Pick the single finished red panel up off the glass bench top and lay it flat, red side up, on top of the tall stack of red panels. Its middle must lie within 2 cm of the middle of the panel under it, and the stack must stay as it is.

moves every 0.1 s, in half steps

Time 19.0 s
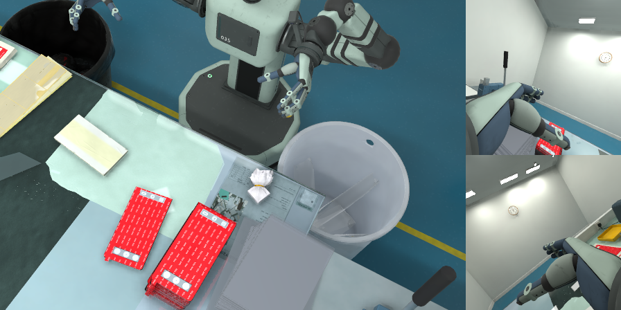C563 R440746461526506404404491473081t513490603i518589604m503590605r489590602e425778563 L539738409415529455462526589081t513510603i518411604m503411605r489410602e617771467

R501498503 L501498503
R501496503 L501496503
R501486503e500488500 L501486503e500488500
R501474503e498474499 L502474501e501476498
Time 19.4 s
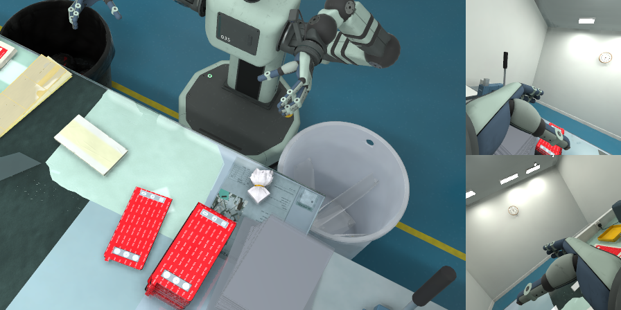C563 R440744461526506404404491473081t513490603i518589604m503590605r489590602e425777563 L539736409415529455462526589081t513510603i518411604m503411605r489410602e617769467

R501464503e498464499 L501464503e501464498
R501454503e501458498 L501456503e498458499
R502444501e504452497 L501444503e495452502
R502448501e504454497 L502446501e495454502
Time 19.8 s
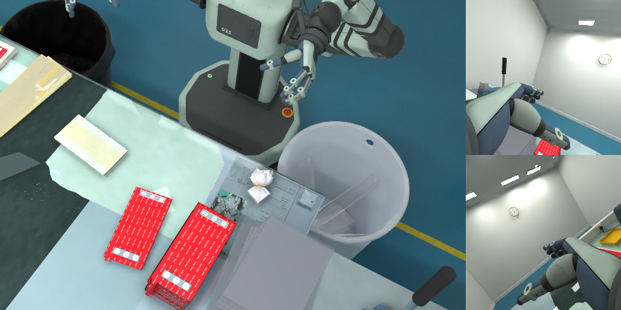C563 R440733460526506404404491473081t513490603i518589604m503590605r489590602e426767562 L539725409415529455462526589081t513510603i518411604m503411605r489410602e616760467

R501460503e500460500 L501458503e498460499
R501460503e498462499 L501462503e501462498
R501458503e499460497 L501460503e501460498
R501458503e499460497 L501458503e500460500
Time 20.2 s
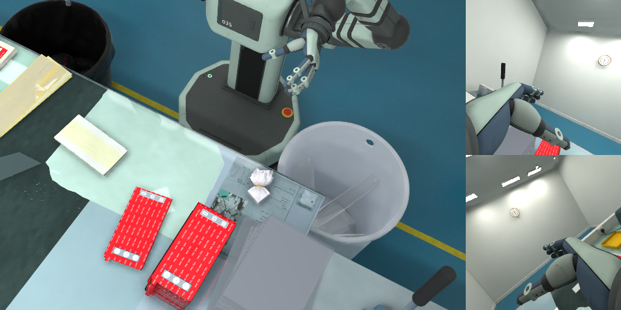C563 R440725461526506404404491473081t513490603i518589604m503590605r489590602e426758562 L539717409415529455462526589081t513510603i518411604m503411605r489410602e616751467

R501458503e500460500 L501458503e498460499
R501458503e500460500 L501458503e498460499
R502460501e501460498 L501458503e500460500
R502460501e498460499 L501460503e501462498
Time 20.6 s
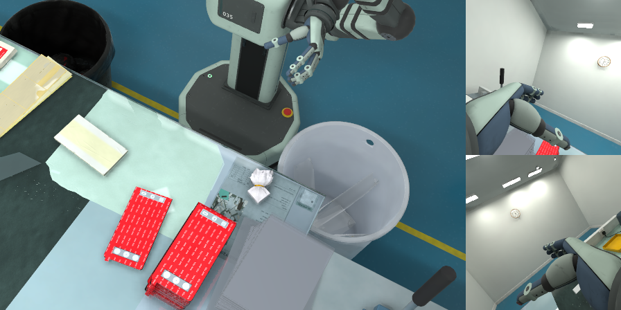C563 R440716460526507404404491473081t513490603i518589604m503590605r489590602e426749562 L539708409415529455462526589081t513510603i518411604m503411605r489410602e616742467

R501460503e498460499 L501460503e501460498
R501458503e498460499 L502460501e501460498
R501456503e500458500 L501456503e500458500
R503460504e498460499 L501460503e501460498
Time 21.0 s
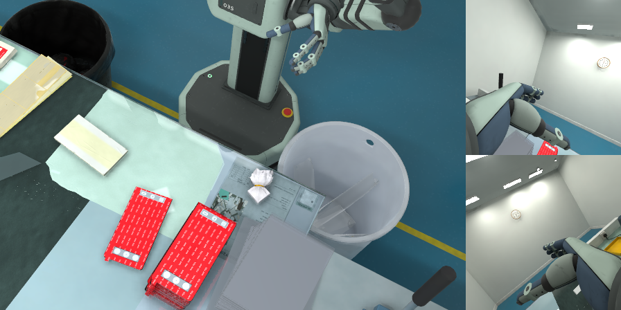C563 R439708460526506404404491473081t513490603i518589604m503590605r489590602e426740562 L539700409415529455462526589081t513510603i518411604m503411605r489410602e616733467

R503470504e496464500 L501470503e504466496
R501484503e497480501 L502484501e504480496
hold
L501498503
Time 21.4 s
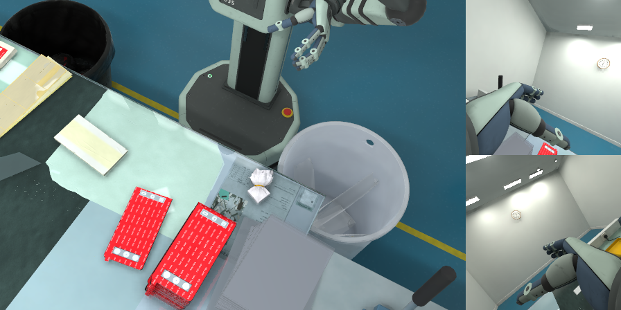C563 R440704461526506404404491473081t513490603i518589604m503590605r489590602e425735563 L539696409415529455462526589081t513510603i518411604m503411605r489410602e617728467

hold
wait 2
Lt502499500i500499500
Lt523485502i501495498m500495499r500499500
Lt545460494i502481490m500484497r499491497
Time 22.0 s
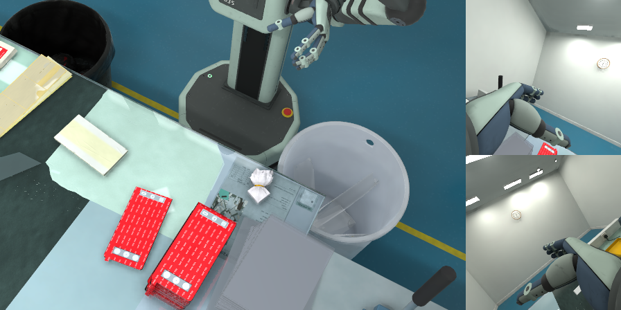C563 R440704461526506404404491473081t513490603i518589604m503590605r489590602e425735563 L539696409415529455462526589081t518508604i518410604m503410605r489410602e617728467

Lt548436477i504473482m500474491r498479490
Lt523424462i504476482m500469483r497476485
Lt493436463m500477484r497482488
Lt482461476m500487490r498491492
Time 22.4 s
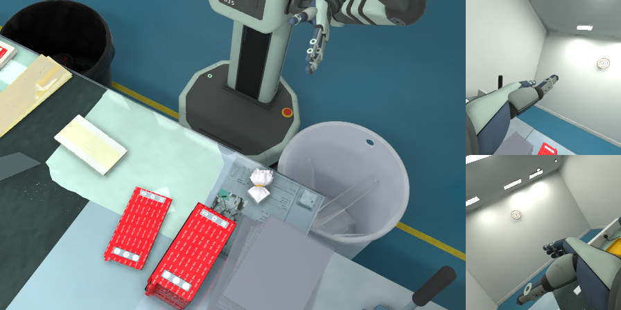C563 R440704461526506404404491473081t513490603i518589604m503590605r489590602e425735563 L539696409415529455462526589038t563431573i522383586m503377591r487386589e617728467

Lt489484489i500501500r499496496
Lt495499500i495514512m500511509r500503502
Lt496514509i492541523m500552518r501529515
Lt487527512i493564520m501583496r504569506
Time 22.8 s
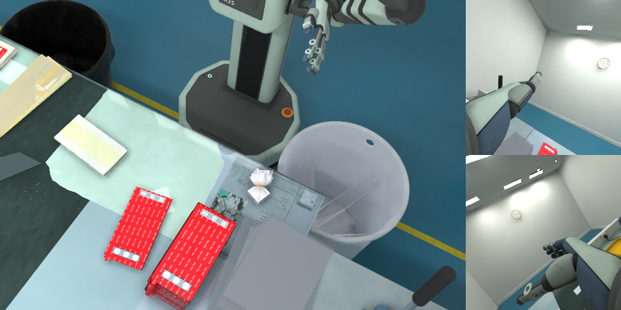C563 R440704461526506404404491473081t513490603i518589604m503590605r489590602e425735563 L539696409415529455462526589014t549418567i518395596m503388599r486389592e617728467

Lt477537506i497564509m502575468r505578472
Lt474535496i500542499m502542461r504554456
Lt481523495i501518497r502518462
Lt490513496i500503499
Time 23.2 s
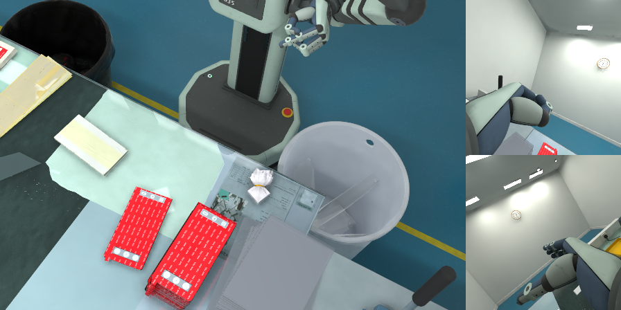C563 R440704461526506404404491473081t513490603i518589604m503590605r489590602e425735563 L539696409415529455462526589000t524457571i514457606m505463567r491466560e617728467

Li500503499m500500495
L496508500498500499500t499501498
L481530493496504494500t499501499i500501500
L463556484495506488500t499501499i500501500
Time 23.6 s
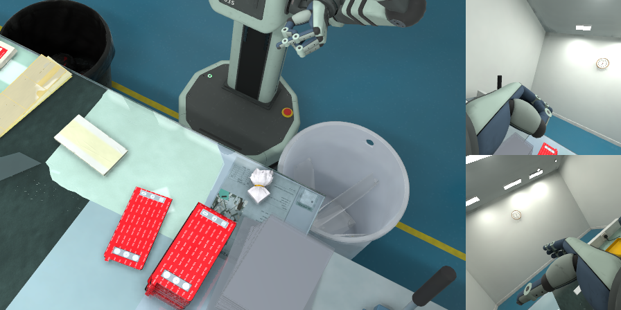C563 R440704461526506404404491473081t513490603i518589604m503590605r489590602e425735563 L537699408416530456463528589000t520462569i515460605m505463563r492466556e617729466

L449580477493508483500
L439594474492510480500t498500499
L436602472491512478500t499500499
L435606474489512477500i500499500
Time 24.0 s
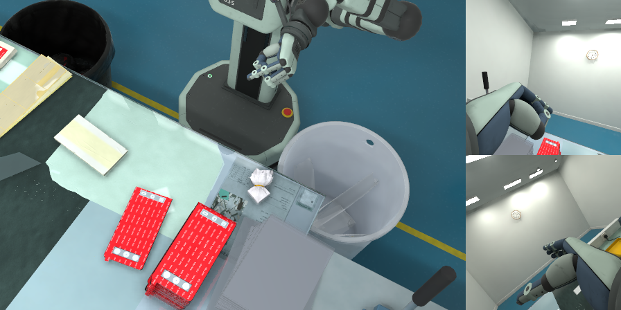C563 R440704460526506404404491473081t513490603i518589604m503590605r489590602e425735563 L524719402418540459474538589000t518463568i515461604m505463562r492466556e616735459

L435608474491512478500e478534460
L436606475490512479500
L437608473490512479500
L439610474491512478500i500499500
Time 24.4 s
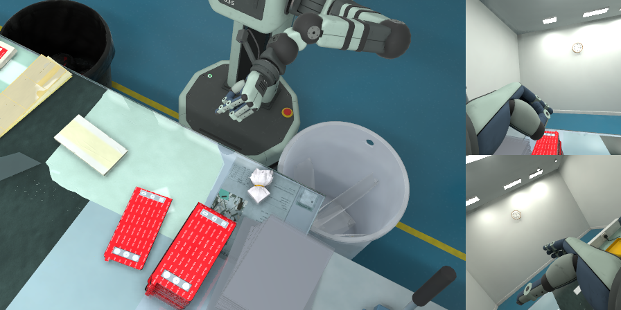C563 R440704461526506404404491473081t513490603i518589604m503590605r489590602e425735563 L509743396422551463490548587000t518463567i515462604m505463562r492466556e610741451

L440610477491512478500
R501498503 L440610477488512479500i500499500
L443610476488510479500i500499500e453538465
L445612477491510478500
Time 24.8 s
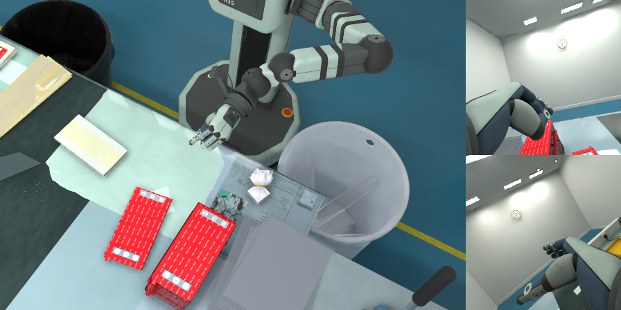C563 R439704461526506404404491473081t513490603i518589604m503590605r489590602e425735563 L496768391429561465506555583000t518463568i515463604m505463562r492466556e600748444

L445614477491512478500i500499500
L445614479490512479500
L447614480490512479500i500499500
L450612479490512479500e427548481
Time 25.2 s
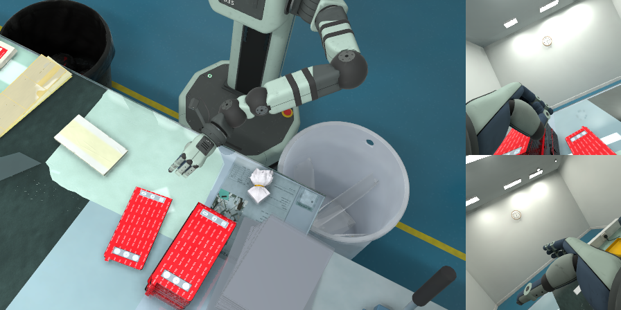C563 R439704461526506404404491473081t513490603i518589604m503590605r489590602e425735563 L485791386436569466520558579000t518464568i515463603m505463562r492466556e586756439

L450616479488510479500e422556486
L452616480488510479500e419562491
L455612482490510479500
L461602485492510480500
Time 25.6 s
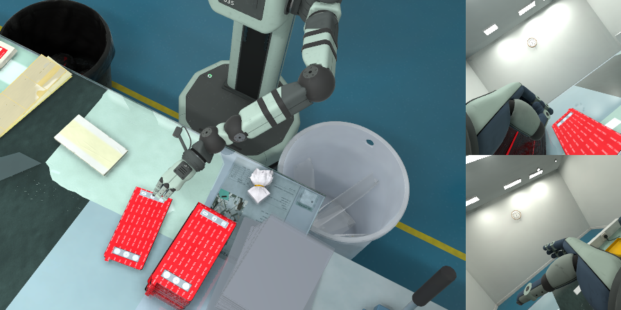C563 R439704461526506404404491473081t513490603i518589604m503590605r489590602e425735563 L474817381445576465537559572000t518464568i515463603m505463562r492466556e569768437

L468580488494508486500
L479556494496506491500i500499500
L492526498498502495500
L502504501
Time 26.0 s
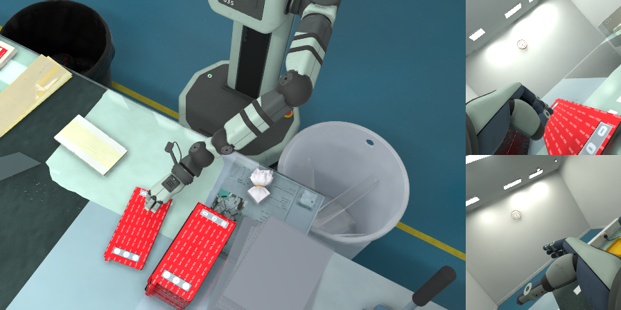C563 R439704461526506404404491473081t513490603i518589604m503590605r489590602e425735563 L467834379451580465547558567000t518464568i515463603m505463562r492466556e559777439

hold
hold
hold
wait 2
L504496502
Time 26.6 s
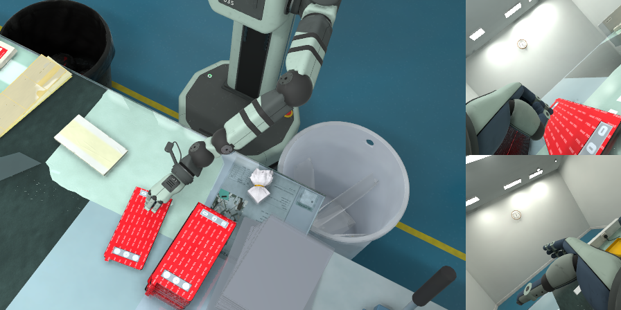C563 R439704461526506404404491473081t513490603i518589604m503590605r489590602e425735563 L468834379452580464546558567000t518464568i515463603m505463562r492466556e560776439

hold
hold
hold
L499520506
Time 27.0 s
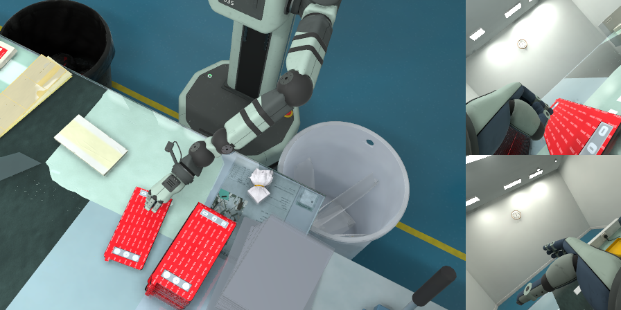C563 R439704461526506404404491473081t513490603i518589604m503590605r489590602e425735563 L468834379452580464546558567000t518464568i515463603m505463562r492466556e560776439

L497540510
L497546510
L501542507
L501534507
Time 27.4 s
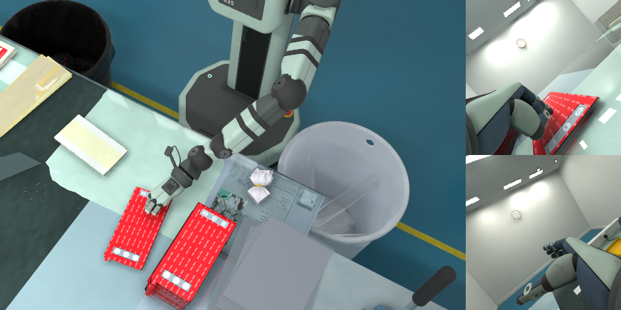C563 R439704461526506404404491473081t513490603i518589604m503590605r489590602e425735563 L467844380452580464547558567000t518464568i515463603m505463562r492466556e557783440

L502522505
L509512513500502500500
L517512529500504500500
L528510543501506498500i499499500e535490488
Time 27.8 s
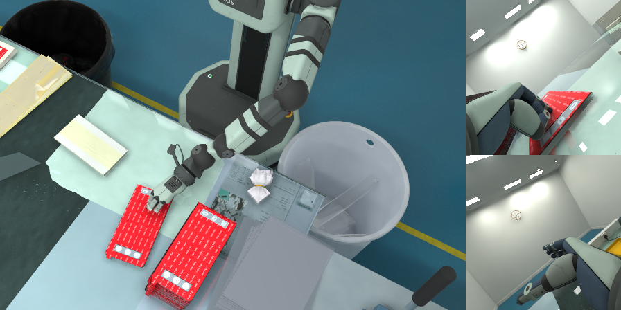C563 R439704461526506404404491473081t513490603i518589604m503590605r489590602e425735563 L469845384450579464547559566000t518463568i515460604m505463562r492466556e558783440

L537510556501508498500i499499500
L547508568501510498500i499499500
L556508577501512498500
L563508580501514498500
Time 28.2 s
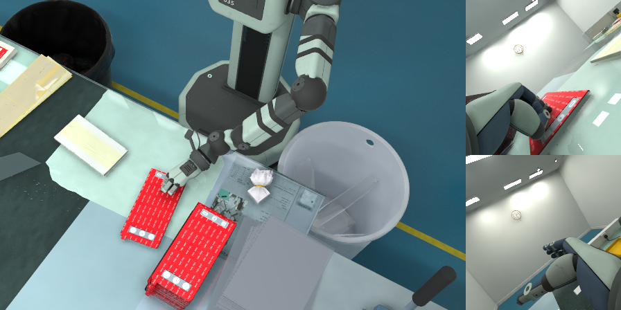C563 R439704461526506404404491473081t513490603i518589604m503590605r489590602e425735563 L479845399448579468552559562000t518463567i514458605m505463562r492466556e569778437

L564508581501514498500e553484493
L565506584501514498500i500502499e555492494
L565506584501514498500
L564506583501514498500
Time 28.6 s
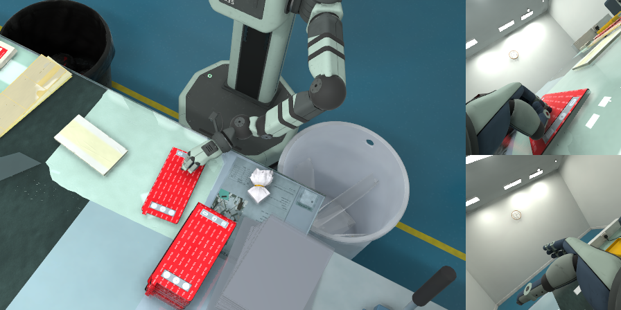C563 R439704461526506404404491473081t513490603i518589604m503590605r489590602e425735563 L492845416445579473558559556000t518463567i514458605m505463562r492466556e580774436

L560506581503512499500i500502499
L550506574503510499500
L541506565500510500500
L532506552500508500500
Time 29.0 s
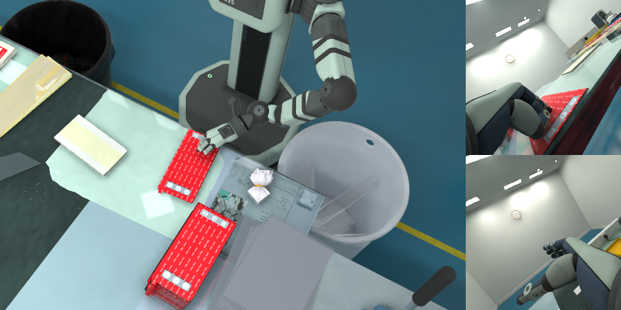C563 R439704461526506404404491473081t513490603i518589604m503590605r489590602e425735563 L502845431443579478562559552000t518463567i514458605m505463562r492466556e587776436

L523504538501506498500i500502499
L514496525
L507488513
Li500501499
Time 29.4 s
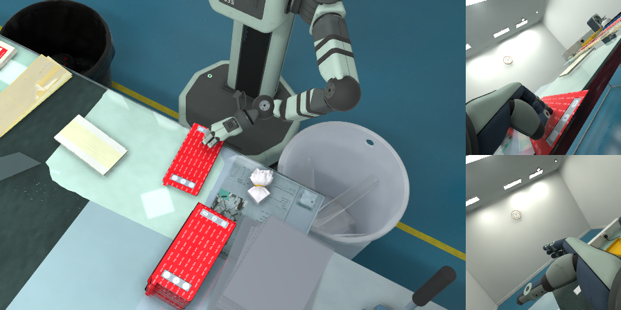C563 R439704461526506404404491473081t513490603i518589604m503590605r489590602e425735563 L504844435444580479563558551000t518463567i515462604m505463562r492466556e590776436

Li500501500
hold
L500496500i500499501
Li500498501
hold
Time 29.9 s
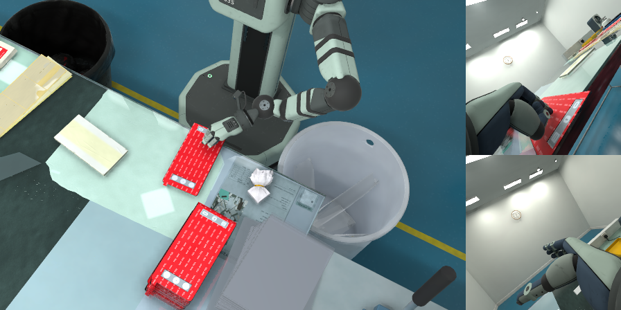C563 R439704461526506404404491473081t513490603i518589604m503590605r489590602e425735563 L504844435444580479563558551000t518463567i515462604m505463562r492466556e590775436

hold
Li499499500
R502496501 L501496503
R502484501e501488498 L501484503e506490501
R503468504e501472498 L502468501e506472501
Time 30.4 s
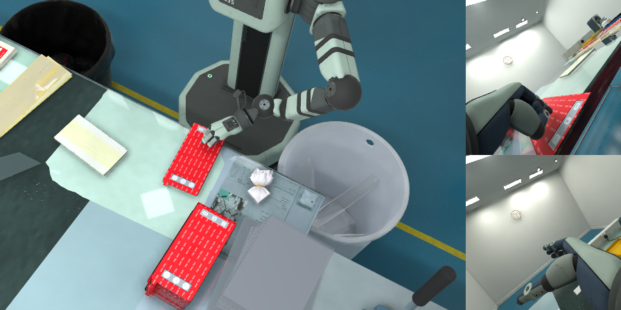C563 R439702460526506404404491473081t513490603i518589604m503590605r489590602e425734563 L504842435444580479563558551000t518463567i515460604m505463562r492466556e590774436

R503454504e501460498 L504456502e502458501
R503448504e502454496 L503450504i500501500e502450501
R501452503e502456496 L502452501e500452500
R502458501e499460497 L500458500i500500501e498458499
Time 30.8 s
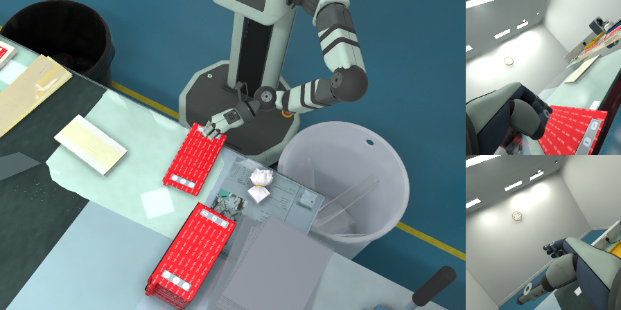C563 R439692461526506404404491473081t513490603i518589604m503590605r489590602e426724562 L504832435444580479563558551000t518463567i515460604m505463562r492466556e591764437

R502460501e499460497 L502460501e498460499
R504458502e501458498 L501458503e500458500
R503458504e500460500 L501458503e500460500
R503460504e498462499 L502460501e498460499
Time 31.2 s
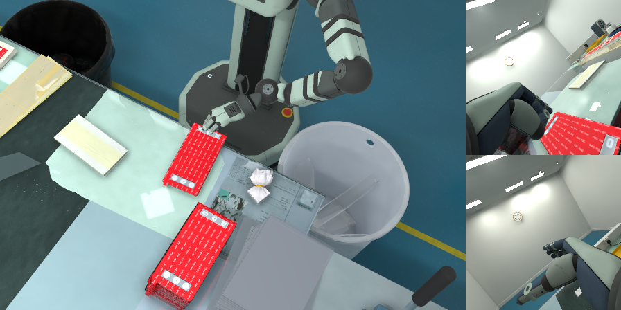C563 R440683460526506404404491473081t513490603i518589604m503590605r489590602e426715562 L504823435444580479563558551000t518463567i515461604m505463562r492466556e591755437

R501468503e496466500 L502468501e496468500
R501484503e496478500 L501484503e494484499
hold
hold
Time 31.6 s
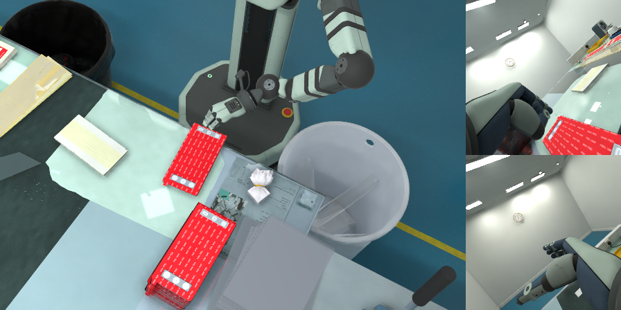C563 R439679461526506404404491473081t513490603i518589604m503590605r489590602e425710563 L504819435444580479563558551000t518463567i515461604m505463562r492466556e590751436

hold
R504496502
hold
Lt499499503i499495501m500501501
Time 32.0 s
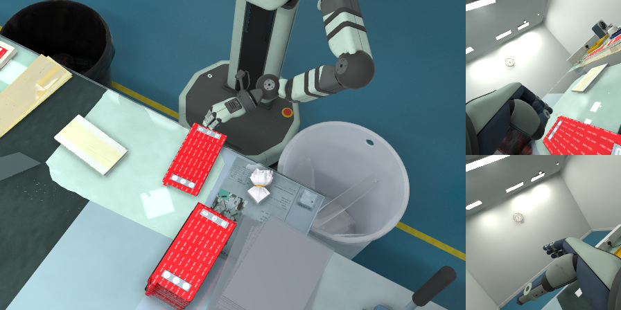C563 R440679461526506404404491473081t513490603i518589604m503590605r489590602e425710563 L504819435444580479563558551000t518463567i515461604m505463562r492466556e591751436

Lt498503518i499484504m499499513
Lt497519534i501465504m499488531
Lt495540533i502457500m500460539
Lt497542520i504468498m501450529
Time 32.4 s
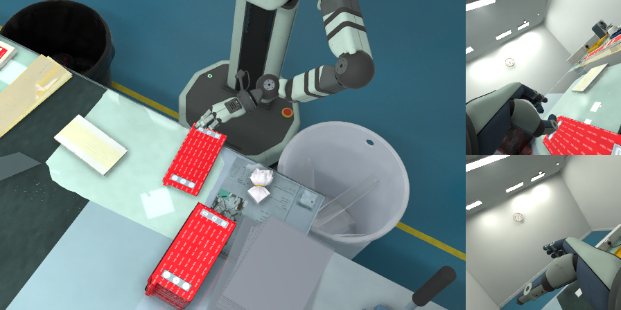C563 R439679461526506404404491473081t513490603i518589604m503590605r489590602e425710563 L504819435444580479563558551041t514487603i515424608m504442600r492466556e591751436

Lt498532504i504481496m501458512
Li504491497m501481501
Lt500507498m500492499
Lm500497500
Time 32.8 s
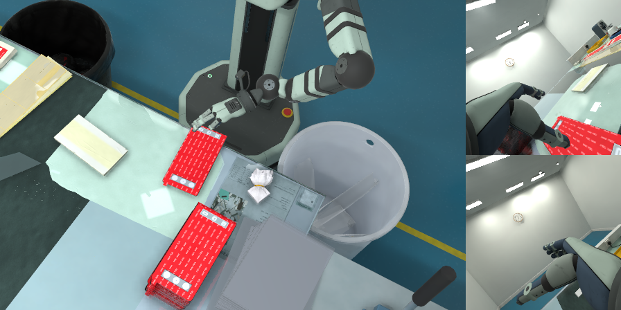C563 R439679461526506404404491473081t513490603i518589604m503590605r489590602e425710563 L504819435444580479563558551081t513510603i519414605m505412605r492466556e591751436

hold
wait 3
L502500501501500503500t500498501i500499500m500501500
L503504504509492509500t500491501i500502500m500504500
L505510507519482516500t500487501i500506500m500508500
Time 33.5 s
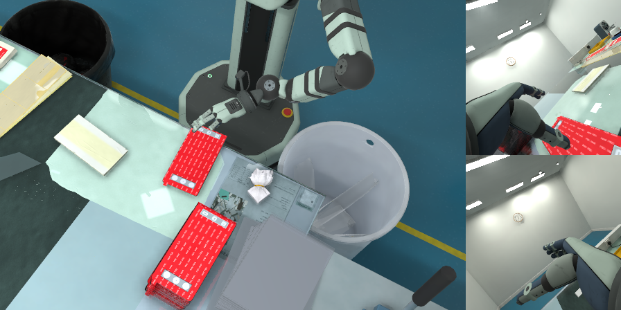C563 R439679461526506404404491473081t513490603i518589604m503590605r489590602e425710563 L504819435442579480560558555081t513509604i520414606m505411605r492466556e591753436

L506514510529472523500t500486501i500509500m500510500
L507516513535464529500t500488500i500510499m500511500
L508516515538460532500t500489500i500510500m500511500e510598521
L509518518540460536500t500488500i500510500m500511500e523612534
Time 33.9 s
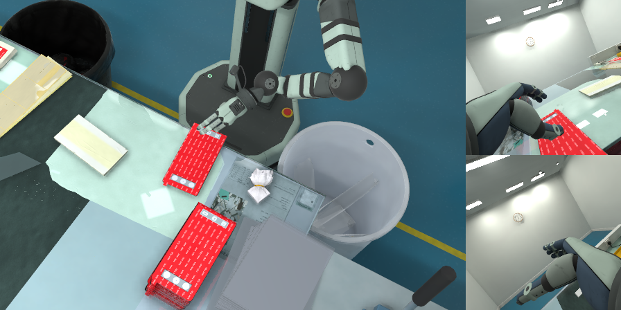C563 R439679461526506404404491473081t513490603i518589604m503590605r489590602e425710563 L505823437431571483532550581055t513493605i520427605m505424605r492466556e592769439

L511516519540460536500t500488500i500511500m500512500e522612545
L510514521538460535500t500494500i500511500m500512500e518612558
L508512524539460533500i500505500m500510500e523618579
L508510524539460533500t500498500i500505500m500504500e524620599
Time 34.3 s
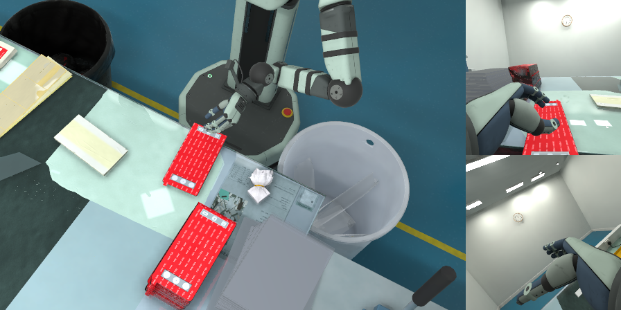C563 R440679461526506404404491473081t513490603i518589604m503590605r489590602e425710563 L507825441420557481495525597032t513483605i520439605m505438605r492466556e597794452

L511510523537460534500t500499500i500502500e518614616
L512510521538460535500t501486497i500508498m500506498r500500498e504600627
L512512521542462537500t500499500i500501500m500502500r500501500e496578621
L512510521543466539500t500493498i500504499m500503499r500500499e496554603
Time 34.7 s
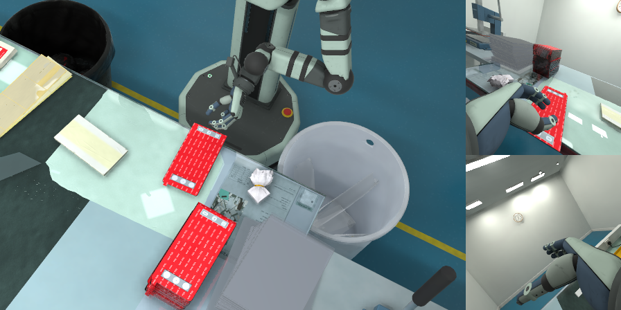C563 R439679461526506404404491473081t513490603i518589604m503590605r489590602e425710563 L509828446414543472465489593019t514475603i520444604m505443604r492466555e600815477

L510510521544470542500t499505501i500497501m500498501r500500501e500534589
L510510521546472543500m500499501e506524581
L512510521545474545500e511514568
L511510523543474544500e515504541
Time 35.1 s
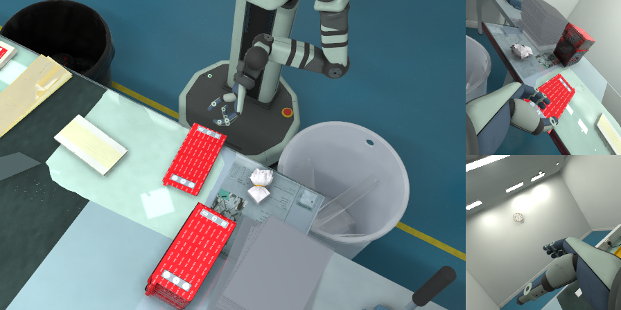C563 R439679461526506404404491473081t513490603i518589604m503590605r489590602e425710562 L511830450410525465457446572026t513479604i520441605m505441605r492466555e601821495

L509510522543474544500e520496519
L507510521545476545500e526490497
L509510522545476545500e532486485
L509510522545476545500e536482482
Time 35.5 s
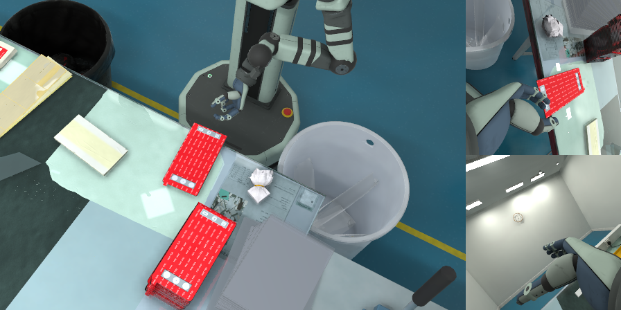C563 R439679461526506404404491473081t513490603i518589604m503590605r489590602e425710562 L512831454412510453469414541026t512480604i520441605m505441605r492466556e607820496

L507512521544476542500e538480486
L506514519542476541500e538478486
L505512516536480536500e532480485
L503512513529484528500e525484486
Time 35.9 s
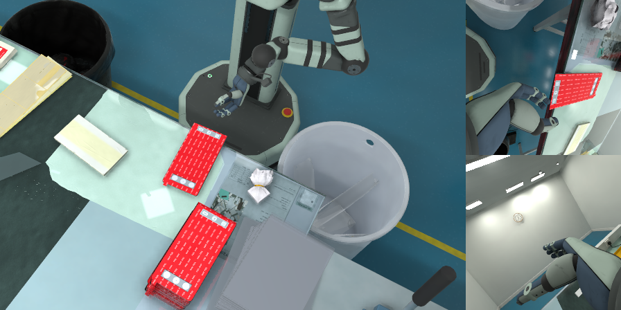C563 R439679461526506404404491473081t513490603i518589604m503590605r489590602e425710562 L514834458420501440493401508026t512480604i520441605m505441605r492466556e615815493

L501506507518492518500e514488489
hold
L502498501502500501500
hold
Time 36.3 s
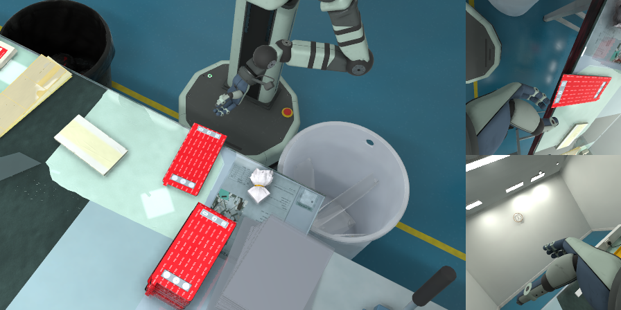C563 R439679461526506404404491473081t513490603i518589604m503590605r489590602e425710562 L514835458422500437500400500026t512480604i520441605m505441605r492466556e616814492

L502500501
L501516498
L501536494
L496546482
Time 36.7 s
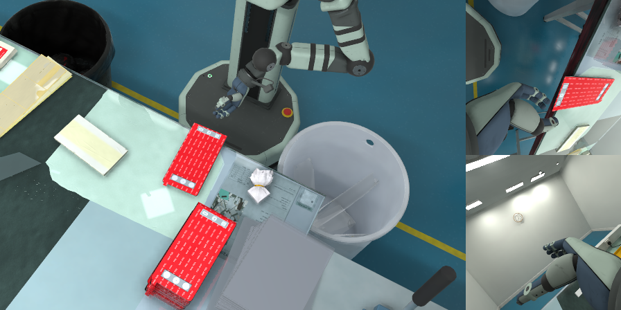C563 R439679461526506404404491473081t513490603i518589604m503590605r489590602e425710562 L514839458422500437500400500026t512480604i520441605m505441605r492466556e617813491

L491548469
L488538461
L487524458e485500481
L487512464e487502487
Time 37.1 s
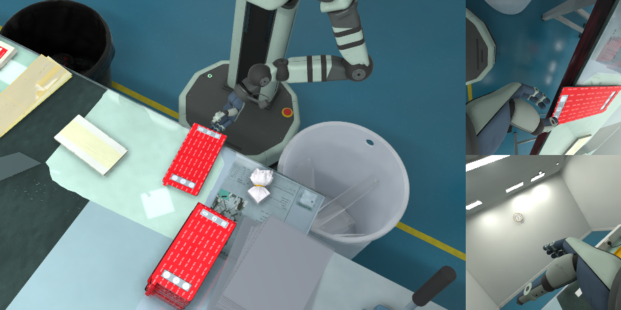C563 R439679460526506404404491473081t513490603i518589604m503590605r489590602e425710562 L511847449422500437500400500026t512480604i520441605m505441605r492466556e615813486

L489504472500500500500e487500485
L495500484e493500487
L498498495e496500494
hold
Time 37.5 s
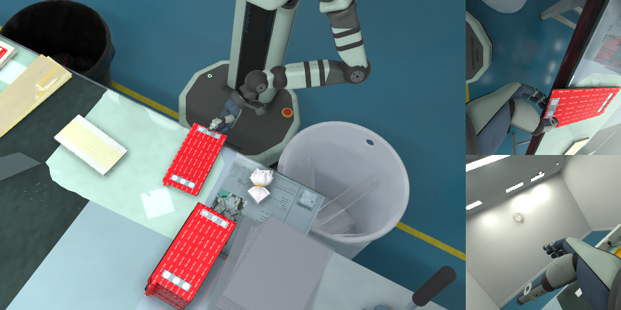C563 R439679461526506404404491473081t513490603i518589604m503590605r489590602e425710563 L509848445422500437500400500026t512480604i520441605m505441605r492466556e613813484

hold
Lt500499500i500501500m500501500
Lt500495500i500505500m500505500
hold
Lt500495500i500505500m500505500
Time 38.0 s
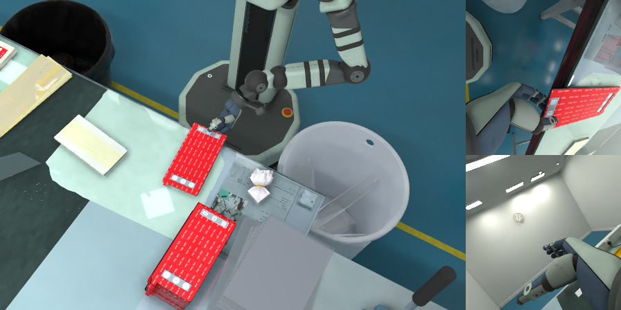C563 R439679461526506404404491473081t513490603i518589604m503590605r489590602e425710563 L509848445422500437500400500020t513477604i520445605m505445605r492466556e613813484

Lt500496500i500505500m500505500
Lt500496500i500505500m500505500
Lt500496500i500506500m500505500
Lt500496500i500506500m500506500
